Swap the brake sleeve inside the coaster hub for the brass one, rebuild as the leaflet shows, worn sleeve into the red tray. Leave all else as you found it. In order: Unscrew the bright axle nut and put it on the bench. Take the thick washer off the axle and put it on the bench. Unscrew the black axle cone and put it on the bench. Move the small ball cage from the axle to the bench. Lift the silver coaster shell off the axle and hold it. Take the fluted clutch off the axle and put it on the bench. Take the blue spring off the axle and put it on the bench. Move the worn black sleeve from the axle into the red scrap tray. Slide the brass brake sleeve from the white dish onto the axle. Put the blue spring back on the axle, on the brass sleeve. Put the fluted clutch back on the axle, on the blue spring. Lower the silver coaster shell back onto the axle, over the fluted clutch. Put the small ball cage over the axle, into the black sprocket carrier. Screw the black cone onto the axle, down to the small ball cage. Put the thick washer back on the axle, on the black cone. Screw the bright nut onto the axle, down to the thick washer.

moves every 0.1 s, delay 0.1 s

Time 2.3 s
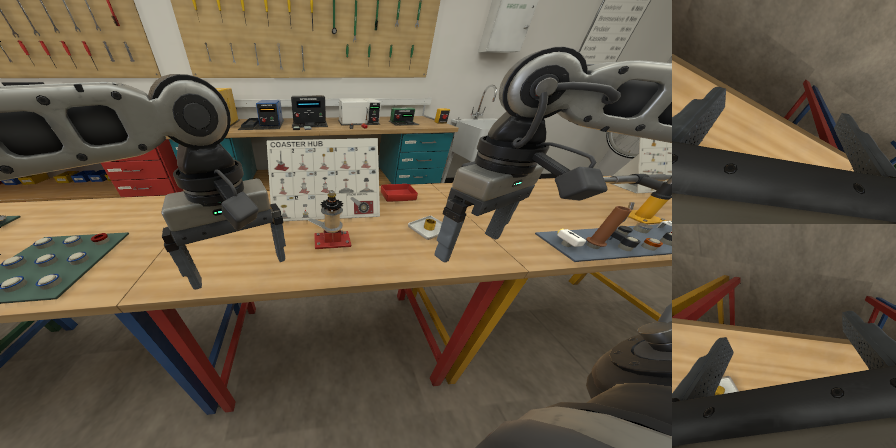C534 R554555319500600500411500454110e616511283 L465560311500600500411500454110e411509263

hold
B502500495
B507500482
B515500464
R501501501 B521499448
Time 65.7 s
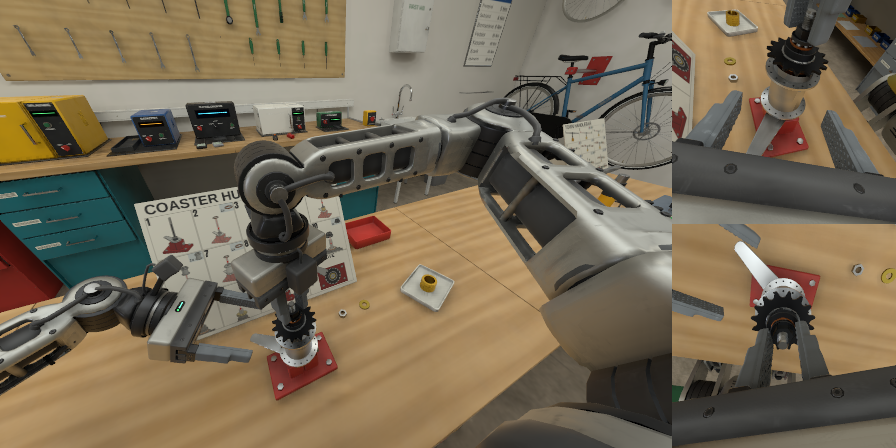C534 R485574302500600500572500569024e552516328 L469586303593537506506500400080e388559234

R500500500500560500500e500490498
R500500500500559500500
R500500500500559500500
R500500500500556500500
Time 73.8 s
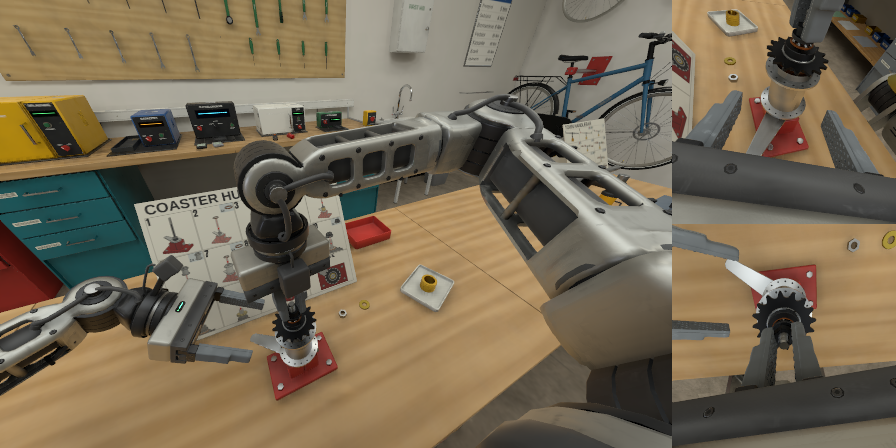C534 R485574302500600500571500571017e552517328 L469586303593537506506500400080e388559234

R501500500500440500500
R501500500500440500500e500505501
R501500500500440500500
R501500500500440500500
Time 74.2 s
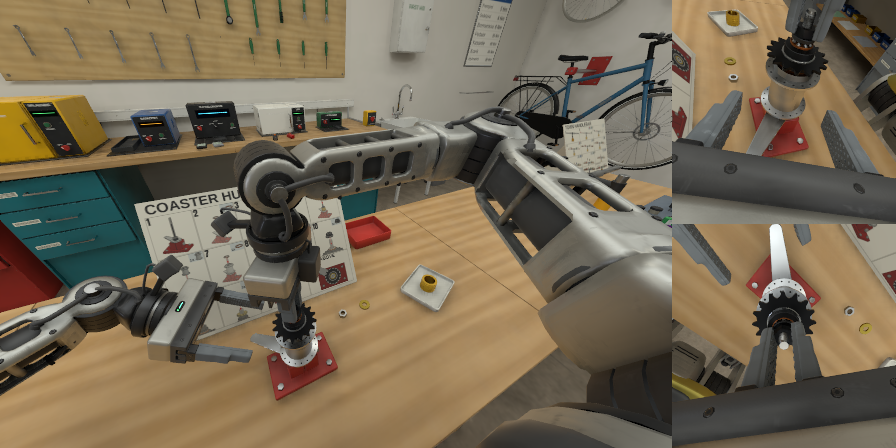C534 R485574302500600500503500600017e552519329 L469586303593537506506500400080e388559234

R501500500500440500500
R501500500500440500500e499503500
R501500500500441500500
R501500500501441500500
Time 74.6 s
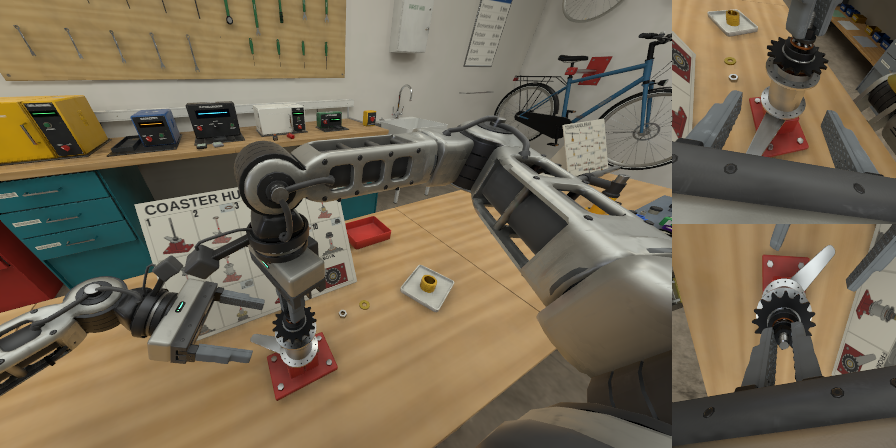C534 R485574302500600500425500566017e552522329 L469586303593537506506500400080e388559234

R501500500500440500500
R501500500500440499500
R500500500500440499500
R500500500500440500500e499502500
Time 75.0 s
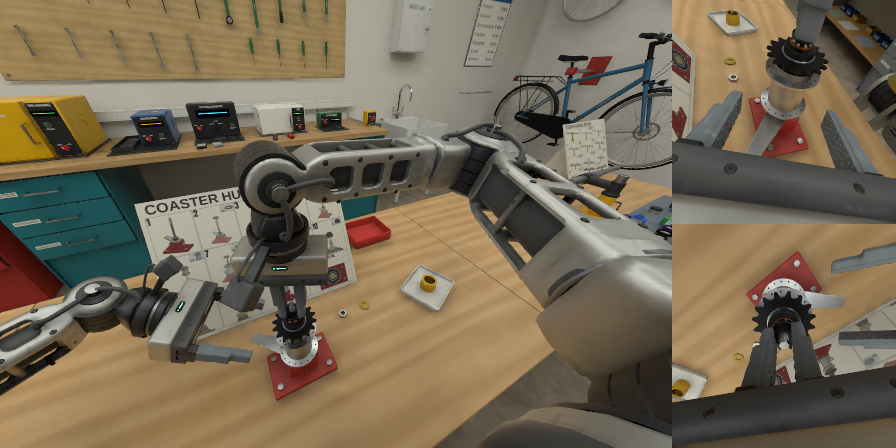C534 R485574302500600500403500475017e551525330 L469586303593537506506500400080e388559234

R500500500500440500500
R500500500500440500500
R500500500500441500500
R500500500500454500510
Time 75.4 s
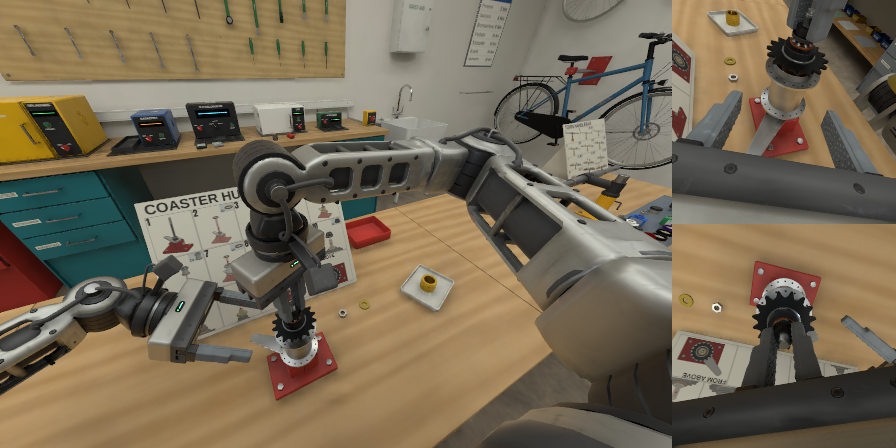C534 R485574302500600500458500409016e551527330 L469586303593537506506500400080e388559234

R500500500500476500508
hold
hold
R500500500500514500500
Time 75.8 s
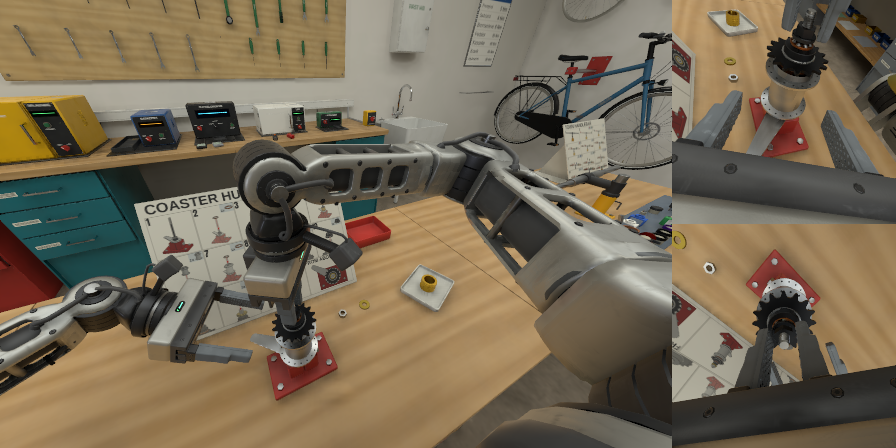C534 R485574302500600500488500401024e551527330 L469586303593537506506500400080e388559234

R500500500500537500500e502494500
R500500500500553500500
R500500500500559500500
R500500500500560500500
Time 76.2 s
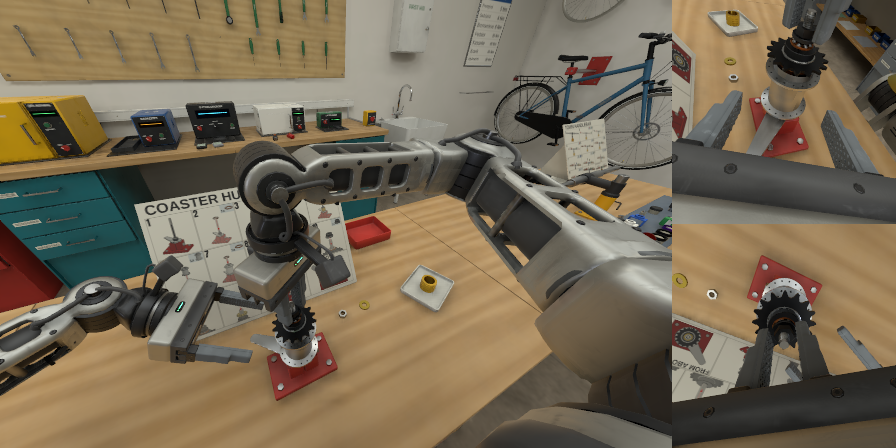C534 R485574302500600500437500422025e551526330 L469586303593537506506500400080e388559234

R500499500500559500500
R500500500500559500500e501492499
R500500500500560500500
R500500501500560500500
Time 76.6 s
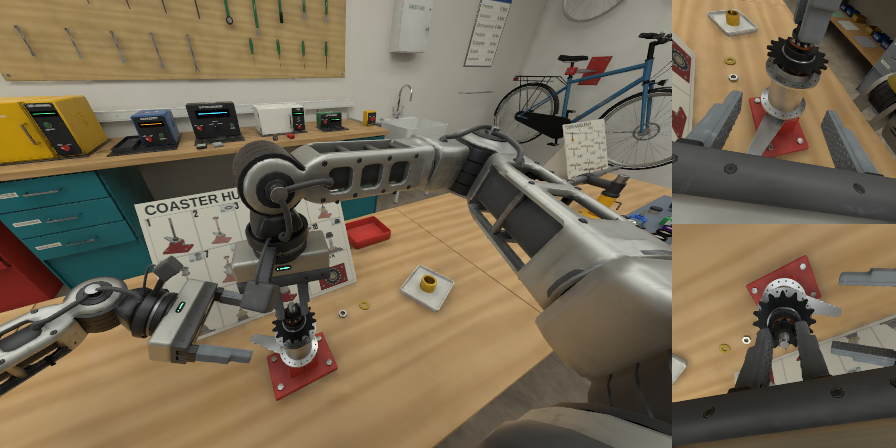C534 R485574302500600500400500498025e551523329 L469586303593537506506500400080e388559234

R500500500500560500500
R500500500500560500500
R500499500500559500500
R500500500500559500500e502491499
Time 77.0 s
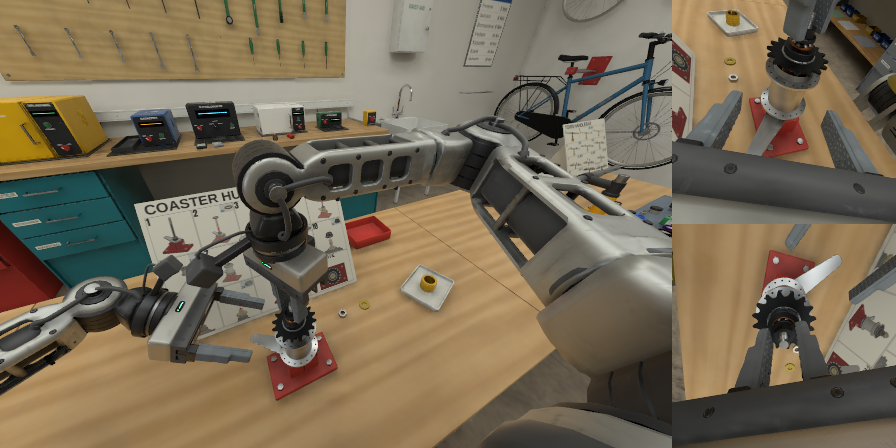C534 R485574302501600500427500568025e551522329 L469586303593537506506500400080e388559234

R500500500501560500500
R500500500501560500500
R500500500500560500500
R500500500500560501500
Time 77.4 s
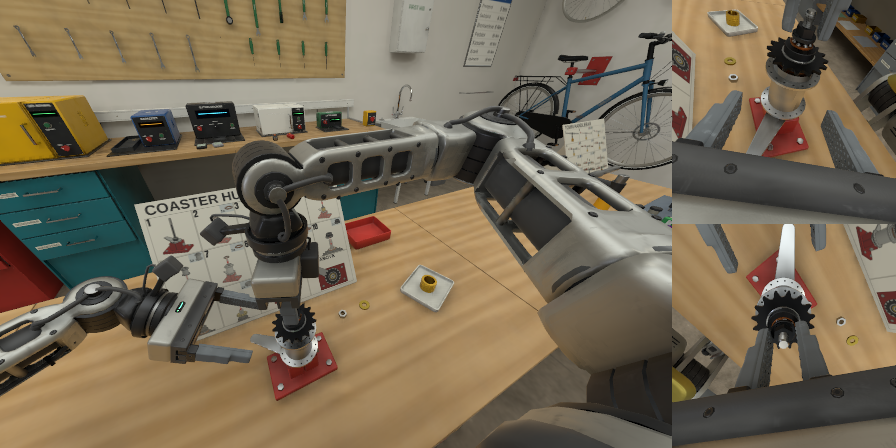C534 R485574302501600500505500600025e552519329 L469586303593537506506500400080e388559234

R500500500500559501500
R500500500500559500500e501490498
R500500500500560500500
R500500500500560500500
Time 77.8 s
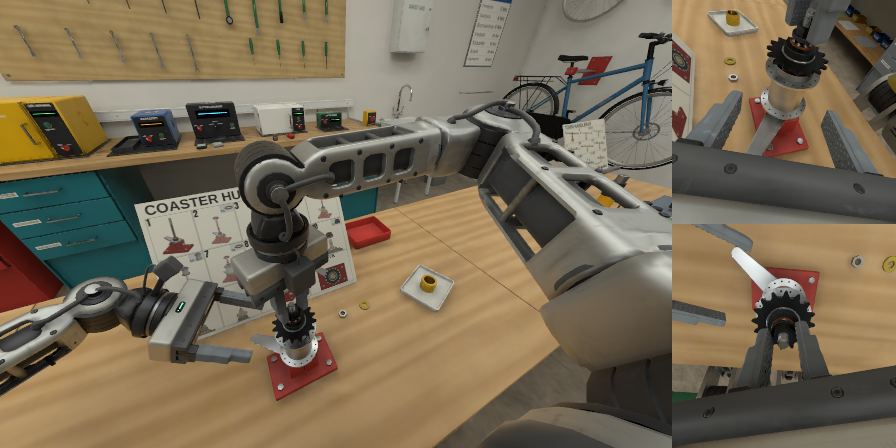C534 R485574302500600500579500561025e552516328 L469586303593537506506500400080e388559234

R500500499500559500500
R500500500500559500500
R500500500500560500500
R500500500500547500500e501491498
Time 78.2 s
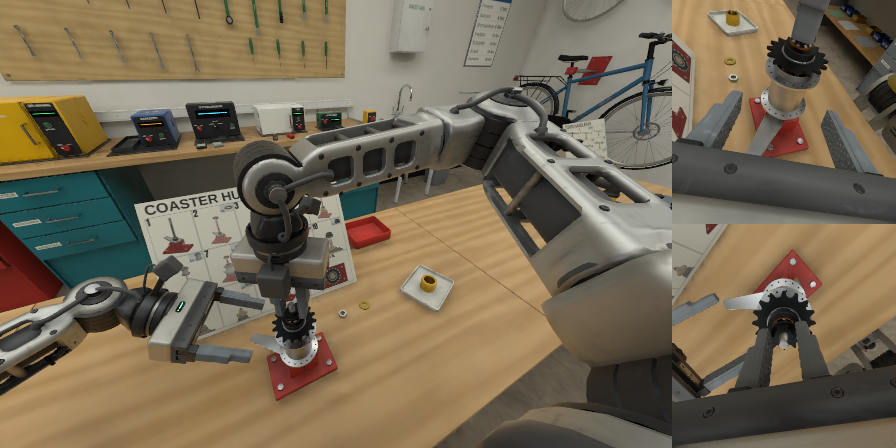C534 R485574302500600500595500468025e552513327 L469586303593537506506500400080e388559234

R500500500500524500500
hold
hold
hold
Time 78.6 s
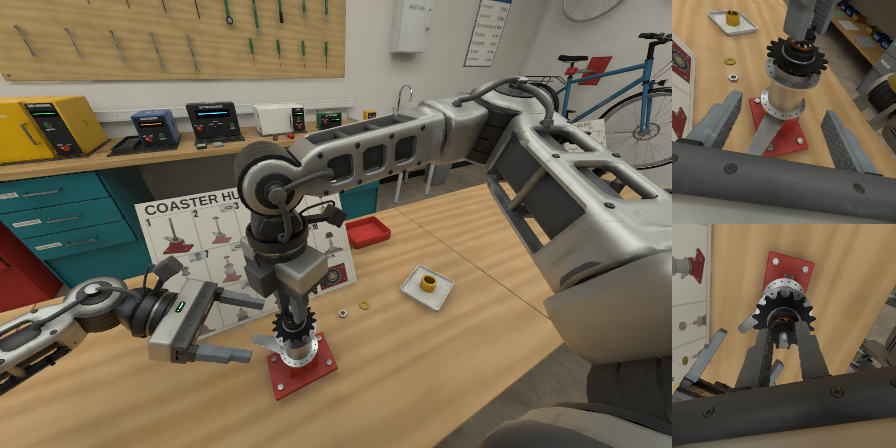C534 R485574302500600500580500439024e552511327 L469586303593537506506500400080e388559234

R500500500500499500485
hold
hold
hold
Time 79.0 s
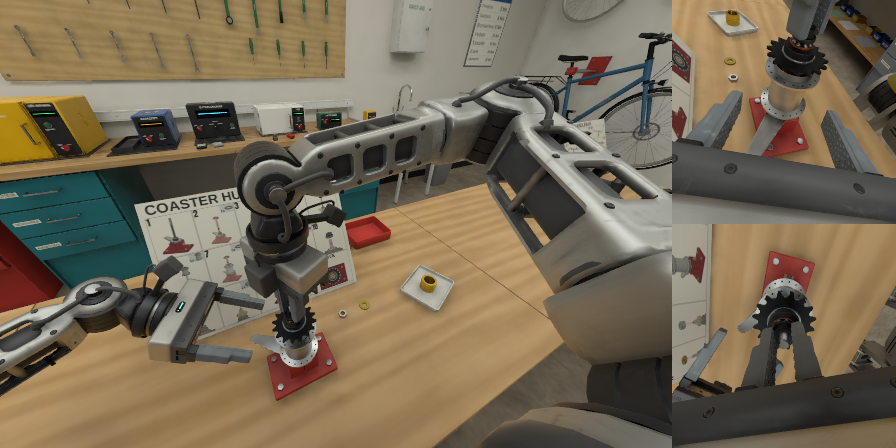C534 R485574302500600500580500440017e552511327 L469586303593537506506500400080e388559234

R500500500500487500500
R500500500500464500500
R500500500500447500500
R500500500500441500500
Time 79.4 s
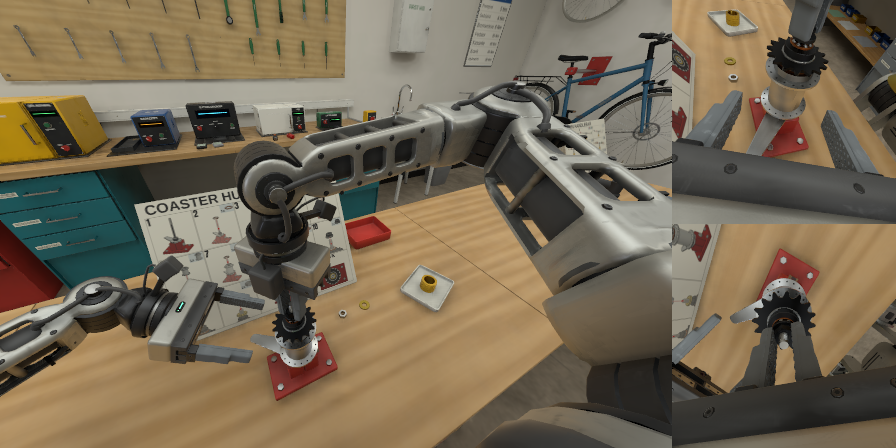C534 R485574302500600500595500470017e552512327 L469586303593537506506500400080e388559234

R500500500500440500500
R500500500500441500500e500505501
R500500500500441500500
R501500500500440500500
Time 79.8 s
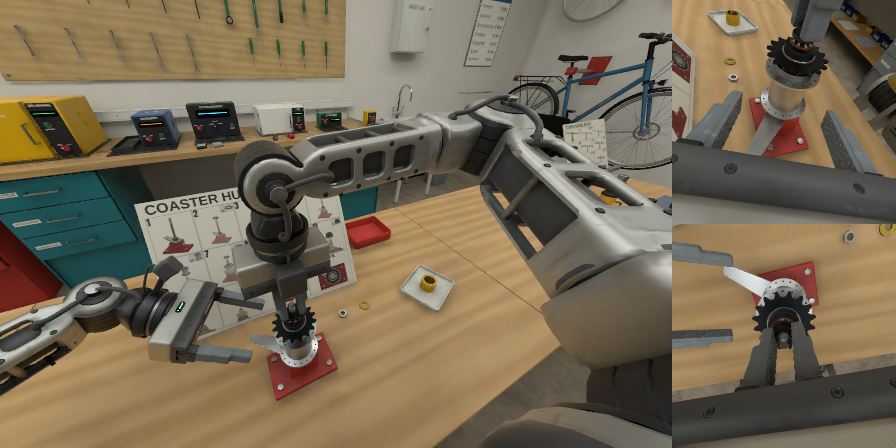C534 R485574302500600500578500562017e552516328 L469586303593537506506500400080e388559234

R501500500500440500500
R501500500500440499500
R501500500500440499500
R501500500500440500500e501504501
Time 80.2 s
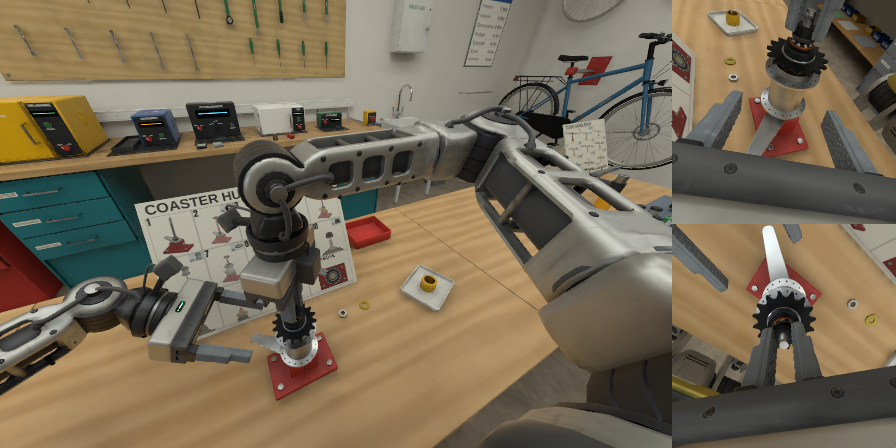C534 R485574302500600500513500599017e552519329 L469586303593537506506500400080e388559234

R501500500500440500500
R501500500500440500500
R501500500500440500500
R501500500500441500500
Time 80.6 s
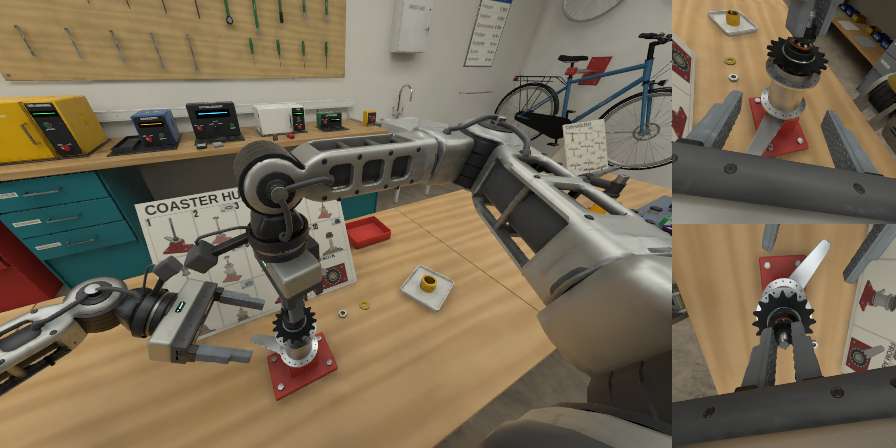C534 R485574302500600500432500573017e552522329 L469586303593537506506500400080e388559234

R501500500500441500500e499503500
R501500500500440500500
R500500500500440500500
R500500500500440500500
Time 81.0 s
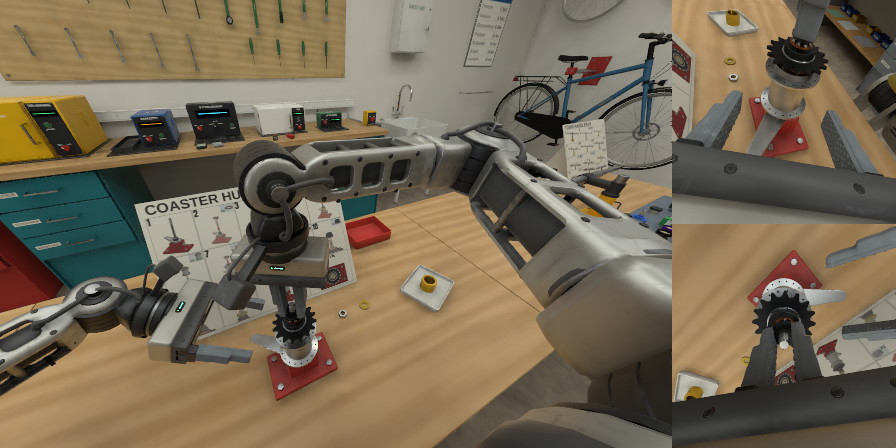C534 R485574302500600500400500496017e552524329 L469586303593537506506500400080e388559234

R500500500500440500500
R500500500500440500500e499502500
R501500500500440500500
R500500500500440500500
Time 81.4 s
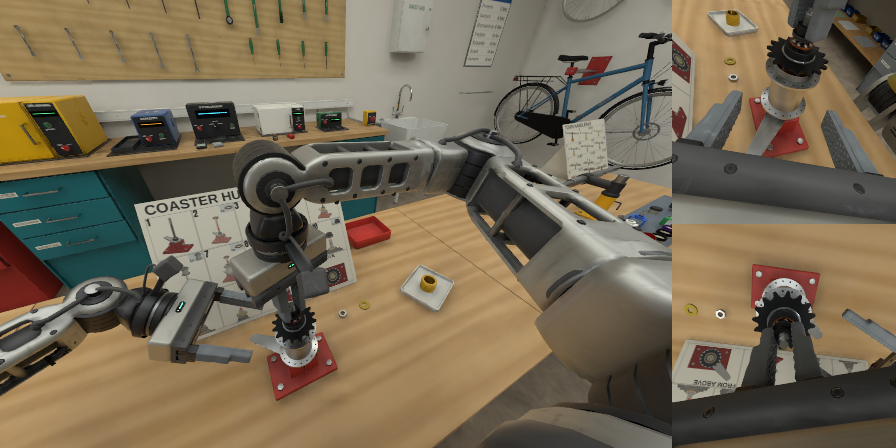C534 R485574302500600500439500420017e551526330 L469586303593537506506500400080e388559234

R500500500500453500510
R500500500500477500508
R500500500500494500500
hold
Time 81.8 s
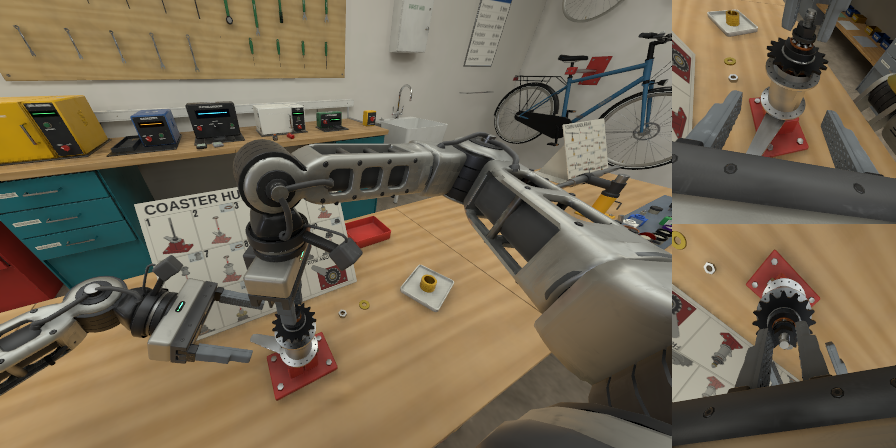C534 R485574302500600500488500401025e551527330 L469586303593537506506500400080e388559234

R500500500500513500500
R500500500500536500500
R500500500500553500500e500492499
R500500500500559500500
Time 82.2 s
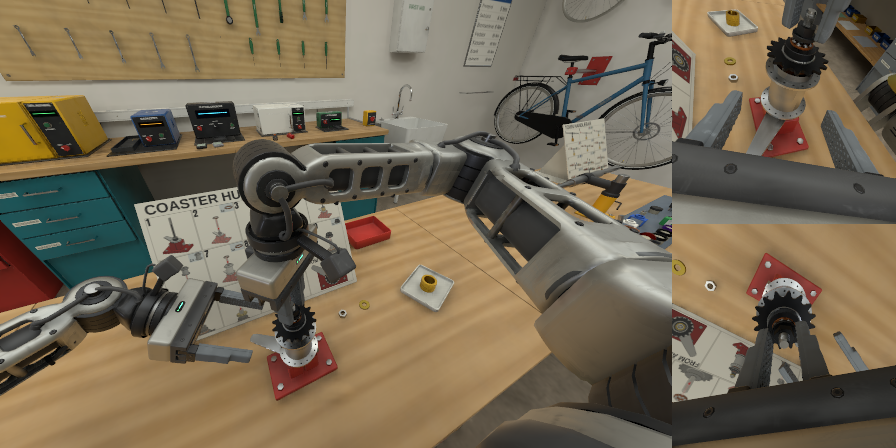C534 R485574302500600500447500415025e551526330 L469586303593537506506500400080e388559234

R500499500500560500500
R500500500500560500500
R500500500500560500500
R500500500500560500500
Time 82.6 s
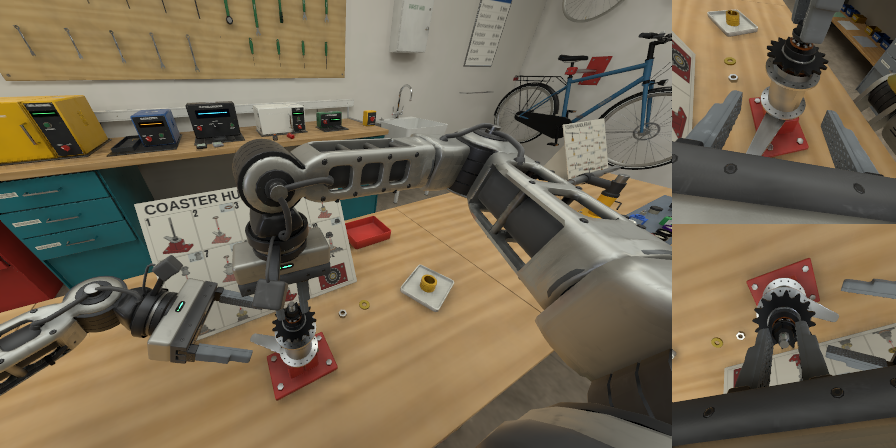C534 R485574302500600500403500476025e551524329 L469586303593537506506500400080e388559234

R500500500500560500500e501492499
R500500500500559500500
R500500500500559500500
R500500500500560500500
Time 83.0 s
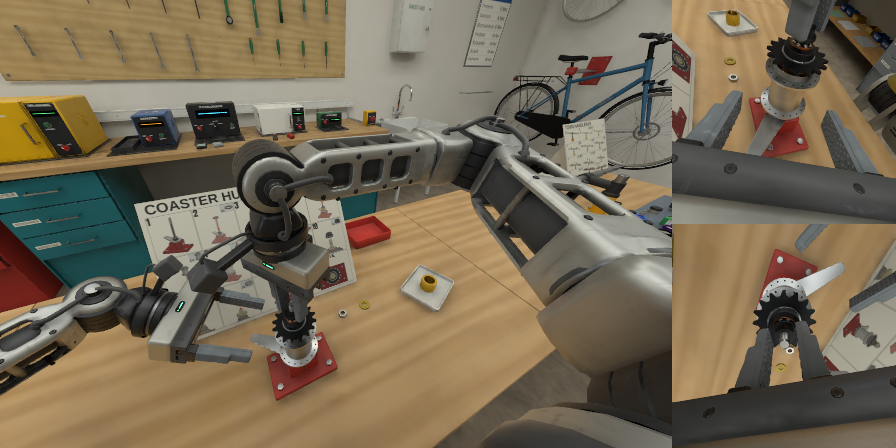C534 R485574302500600500426500567025e551522329 L469586303593537506506500400080e388559234

R500500501500560500500
R500500500501560500500
R500500500501560500500e501491499
R500500500500559500500
